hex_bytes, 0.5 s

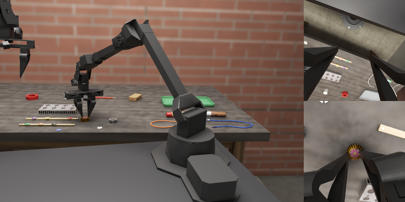R -266 365 985, -2 100 -1, -84 -2 -55, 23. L -429 154 753, -3 100 -6, -97 -4 -23, 66. Camera 392, 1 29 96, 100 -3 0

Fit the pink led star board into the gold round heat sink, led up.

7E98077E47F77DF8078627FC801800800800800000
